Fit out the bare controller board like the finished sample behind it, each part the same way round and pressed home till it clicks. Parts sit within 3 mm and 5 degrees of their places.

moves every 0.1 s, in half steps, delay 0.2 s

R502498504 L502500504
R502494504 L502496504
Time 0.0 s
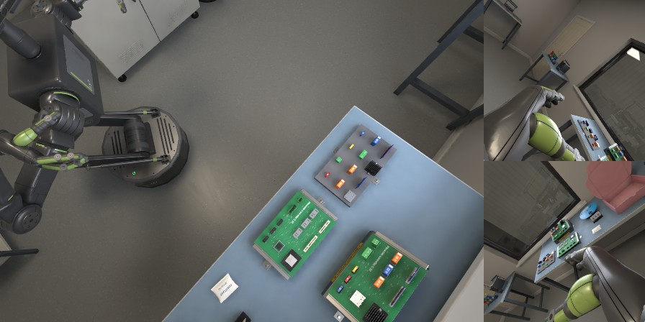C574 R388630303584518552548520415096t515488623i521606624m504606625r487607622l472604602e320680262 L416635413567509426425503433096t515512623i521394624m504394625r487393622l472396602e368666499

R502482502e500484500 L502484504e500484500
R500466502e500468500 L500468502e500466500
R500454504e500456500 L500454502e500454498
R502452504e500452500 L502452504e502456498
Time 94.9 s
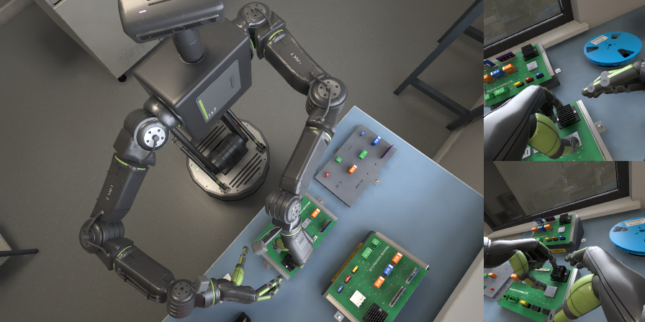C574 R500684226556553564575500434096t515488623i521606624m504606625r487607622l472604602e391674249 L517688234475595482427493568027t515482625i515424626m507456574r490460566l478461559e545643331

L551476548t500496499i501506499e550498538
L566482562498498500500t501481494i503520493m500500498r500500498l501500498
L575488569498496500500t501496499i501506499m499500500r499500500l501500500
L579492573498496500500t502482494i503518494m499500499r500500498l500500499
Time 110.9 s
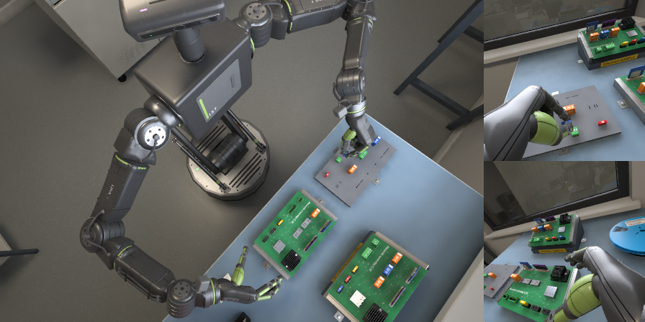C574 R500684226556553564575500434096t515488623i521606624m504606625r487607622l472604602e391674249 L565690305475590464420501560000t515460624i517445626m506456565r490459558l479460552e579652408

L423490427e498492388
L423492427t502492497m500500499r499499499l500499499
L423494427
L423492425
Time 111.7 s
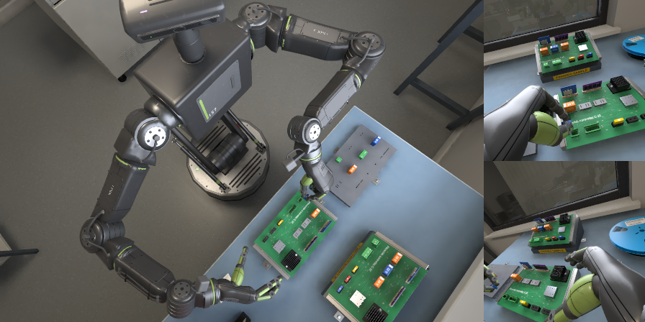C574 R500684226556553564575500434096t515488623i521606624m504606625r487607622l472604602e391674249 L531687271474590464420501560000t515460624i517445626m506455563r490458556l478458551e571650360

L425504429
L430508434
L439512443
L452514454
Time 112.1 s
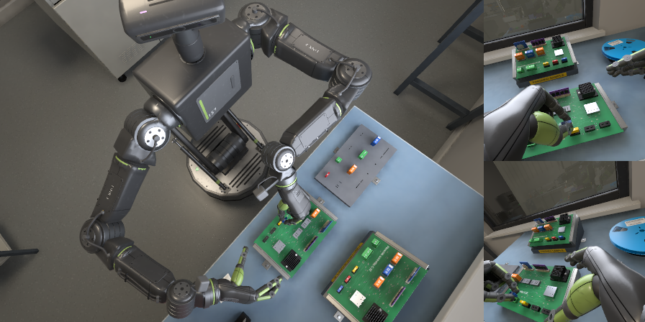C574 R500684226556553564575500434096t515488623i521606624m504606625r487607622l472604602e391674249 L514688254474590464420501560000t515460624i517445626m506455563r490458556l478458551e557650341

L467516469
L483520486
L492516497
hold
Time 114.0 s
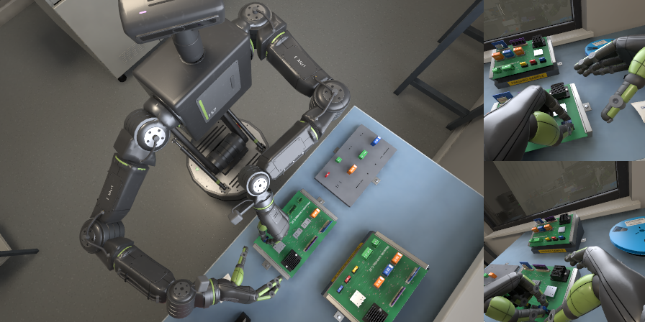C574 R500684226556553564575500434096t515488623i521606624m504606625r487607622l472604602e391674249 L505695244477590462419504559000t516460624i517445625m506455563r490457556l478458551e549652334

hold
L500500504
hold
Lt501489496i501513494r500500501
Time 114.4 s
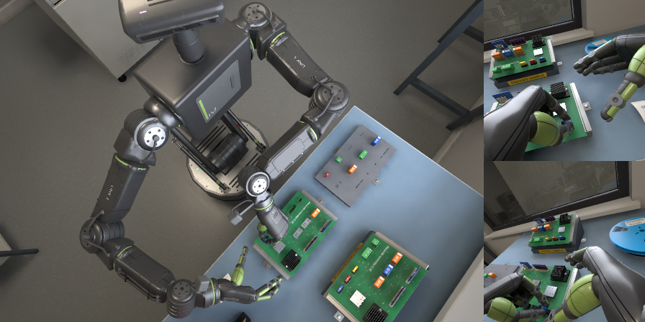C574 R500684226556553564575500434096t515488623i521606624m504606625r487607622l472604602e391674249 L504695244477590462419504559000t517460624i517445626m506455563r490457556l478458551e549653334

L500502504t503478491i504524488m500500501r500500502l501501501
Lt504466482i507535479r500500501
Lt505466481i508534479
L498504504m500500499l500499500
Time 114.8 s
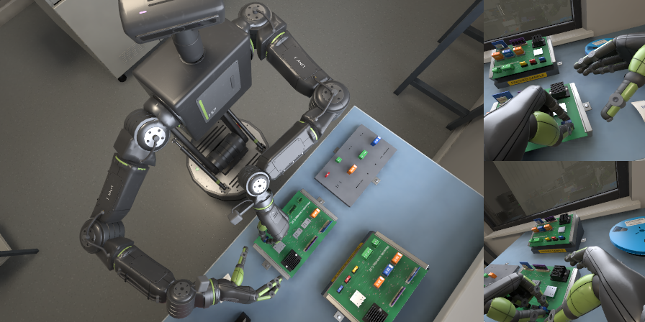C574 R500684226556553564575500434096t515488623i521606624m504606625r487607622l472604602e391674249 L505695244477590462419504559000t516459623i516446625m506455563r490457557l478459551e549653334

L498508504r500499499
L500512504i508535478l500499499
hold
L501510506
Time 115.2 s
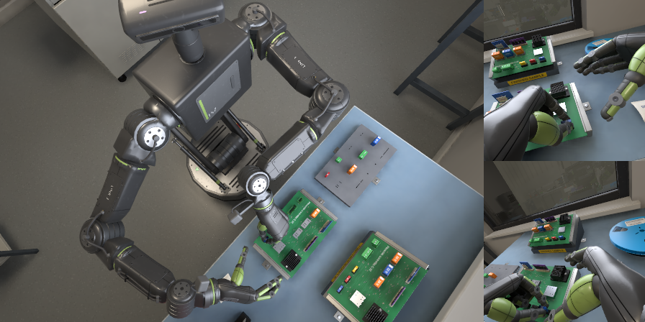C574 R500684226556553564575500434096t515488623i521606624m504606625r487607622l472604602e391674249 L504696244477590462419505559000t516458623i516446625m506455563r490457557l478458551e549653334

hold
hold
Re500492502 L500514504
L501520506
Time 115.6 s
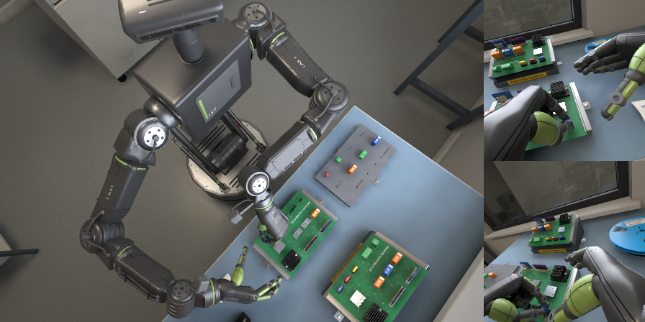C574 R500684226556553564575500434096t515488623i521606624m504606625r487607622l472604602e391675249 L504696244477590462419505559000t516458623i516446625m506455563r490457556l478458551e549653334

L499522506
L501526506
L499526506t504468482
L499532506t503467481
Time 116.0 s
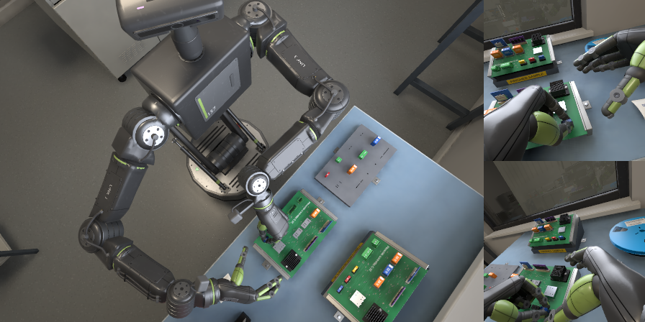C574 R500684226556553564575500434096t515488623i521606624m504606625r487607622l472604602e391673250 L504697245477589461419505559000t517458623i517446625m506455563r490457556l478458551e549653334

L501536506
L501540506
hold
L499536506
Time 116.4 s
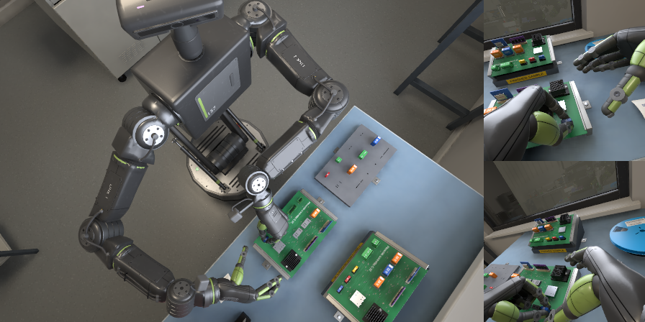C574 R500684227556553564575500434096t515488623i521606624m504606625r487607622l472604602e391673250 L504698245477589460419506559000t517458623i517446625m506455563r490457556l478458551e549654334

L500524504
L500510502
L500502502
L500496502
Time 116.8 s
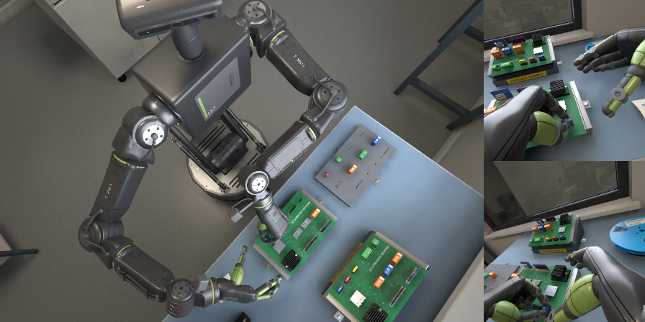C574 R500684226556553564575500434096t515488623i521606624m504606625r487607622l472604602e391674250 L504697245478589461419506559000t517458623i517445625m506455563r490457556l478458551e549653334

hold
hold
Lt503474487i505527485
Lt501491497i502510497
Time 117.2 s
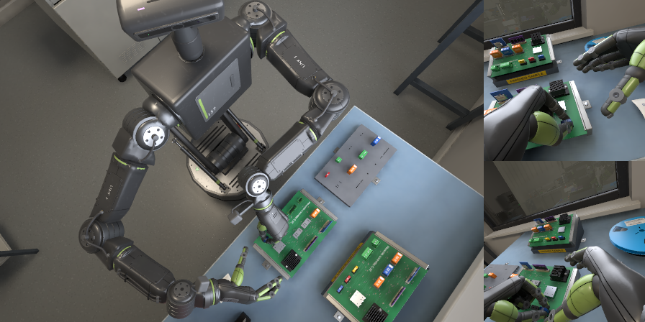C574 R500684226556553564575500434096t515488623i521606624m504606625r487607622l472604602e391673249 L504697245477590462419504559000t516458623i517445625m506455563r490457556l478458551e548652334

Lt500501500i500499500
L500498502t500503500i499497500
Lt500505499i499496499
Lt499508500i499494499m500501505r500502503l500502503
Lt499508501i499495500m500501504r500501503l500501503
Lt499505501m500501508r500502506l501502506
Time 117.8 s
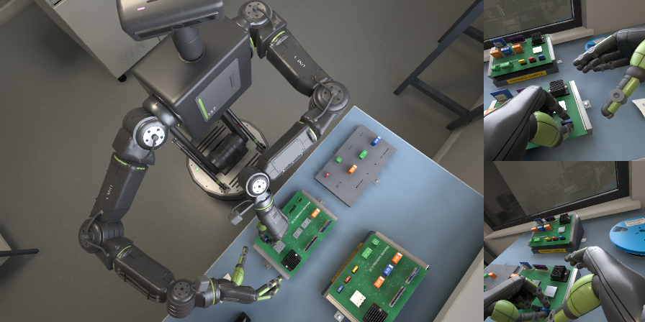C574 R500684226556553564575500434096t515488623i521606624m504606625r487607622l472604602e391673250 L504697245477590463419504559000t516461623i516442625m507455563r490457556l478458551e548652334

L500494504i500500501m500500504r500501503l500501503
L500484504m500499504
L505472508i500501500m500500502r500500502l500500502
L520464520m500500502
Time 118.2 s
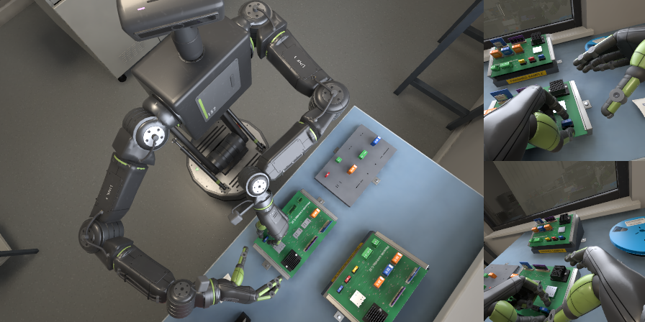C574 R500684226556553564575500434096t515488623i521606624m504606625r487607622l472604602e391673250 L505697245477590463419504559006t515468624i515437626m507456570r490459562l478460556e549652334

L538466537m500500502r500500502
L555474553498500502500m500500502r500500502l501500502
L564480562r500500502
L571486570500500502500
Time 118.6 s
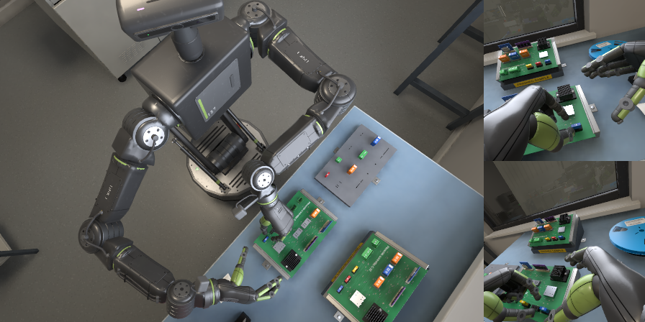C574 R500684226556553564575500434096t515488623i521606624m504606625r487607622l472604602e391673250 L509691249477590462419504559006t515468624i516438625m507456572r490459563l478460558e553649337

L573492572r500501501l500501501
L573498572500502504500r500501501e556508585
L573500572e548514590
L573504572e543508592
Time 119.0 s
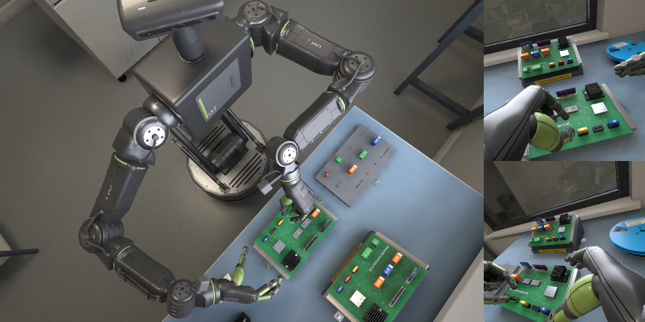C574 R500684226556553564575500434096t515488623i521606624m504606625r487607622l472604602e391673250 L526688265476589462419504559006t515468624i516438625m507456574r490459565l479461560e570648358

L573506572500500502500
L573512572
L571516570500500502500
L564522564
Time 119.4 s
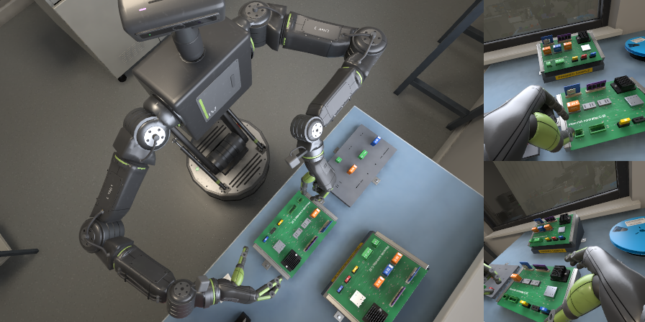C574 R500684226556553564575500434096t515488623i521606624m504606625r487607622l472604602e391674249 L542689280474589462419502559006t515468624i516438625m507456574r490460566l478461560e578650380

L555526555500500502500
L540532540
L524538526
L511534513
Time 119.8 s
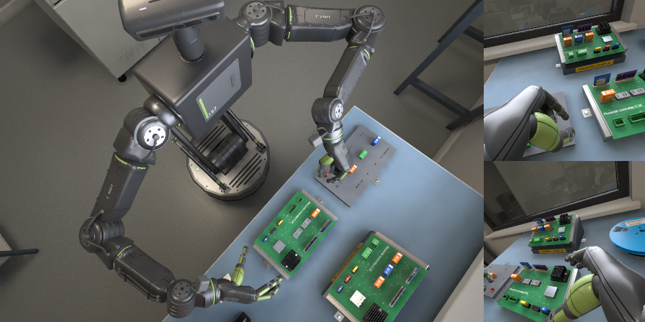C574 R500684226556553564575500434096t515488623i521606624m504606625r487607622l472604602e391674249 L555695292473588462419501559006t515468624i516438625m507456574r490460566l478461560e580653397

L504524504
L500512502
hold
hold
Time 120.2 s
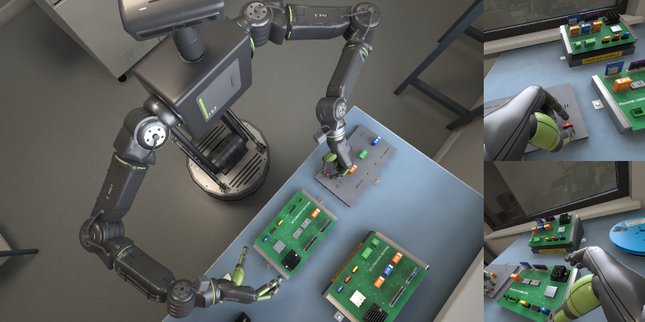C574 R500684226556553564575500434096t515488623i521606624m504606625r487607622l472604602e391674249 L557701294473588462419501559006t515468624i516438625m507456574r490460566l478461560e580656399

Lt500500501
Lt499497501i500505500
L498498502
L498500500t500495500i501505500
Lt500494500i501505500
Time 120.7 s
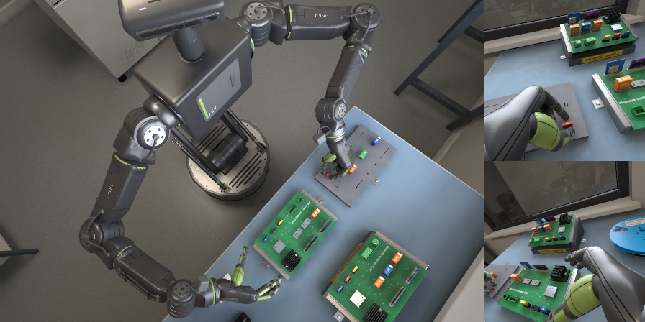C574 R500684226556553564575500434096t515488623i521606624m504606625r487607622l472604602e391674249 L557702295473588462419501559004t515467625i516440626m507456574r490460566l478461560e580656399

Lt500494499i501505500
Lt499494500i500505500
Lt499497499i500503499
Lt500493497i501507497m500500499r500500499l501499499
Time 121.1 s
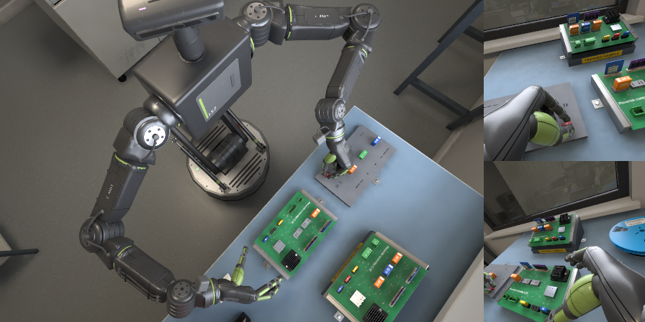C574 R500684226556553564575500434096t515488623i521606624m504606625r487607622l472604602e391674249 L557702294473588462419501559000t516463625i516445626m507456574r490460566l478461560e580656399

L500498502t500489496i502511495m500500497r500500497l501500497
L498486502
L494472501t500489497i501506497m500500497r500500497l501500497
L481462486498502500500t501494498i501504498m500500497r500500497l501500497
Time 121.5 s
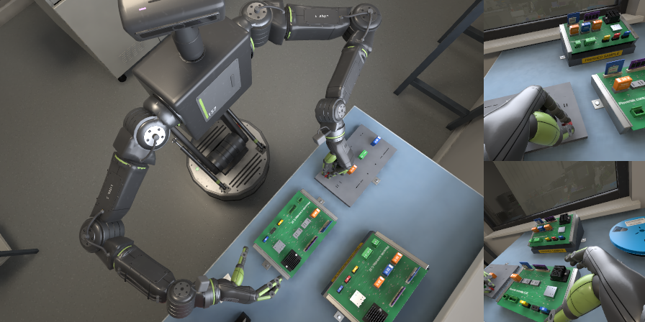C574 R500684226556553564575500434096t515488623i521606624m504606625r487607622l472604602e391674249 L557702294473588462419501559000t516463625i516448626m507456573r490460565l479461559e580656399

L467460471t501496499i501504499m500500497
L452462454m500500497r500499498l500499498
L438468441e492482412
L430472436e483478399
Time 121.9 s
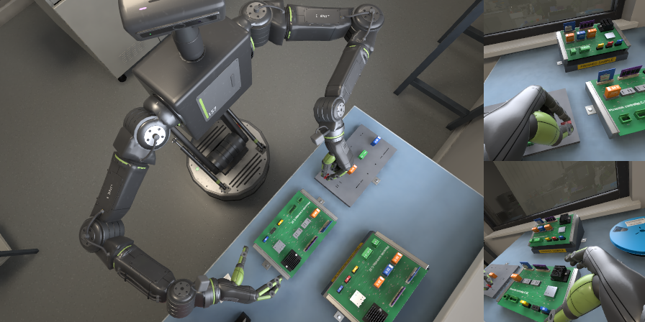C574 R500684226556553564575500434096t515488623i521606624m504606625r487607622l472604602e391674249 L553695291472588462420501560000t515461624i516445626m507456569r490460561l480461555e580653394

L428478434e477484400
L428484434e467494399
L428486434
L428490434
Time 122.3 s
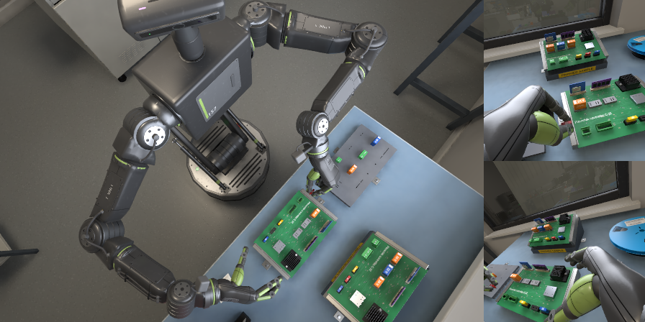C574 R500684226556553564575500434096t515488623i521606624m504606625r487607622l472604602e391674249 L539689277472588462420501560000t515461625i517445626m507456567r490459560l479460554e577650374

L428498436
L432502440
L441506447
L452514458498498500500
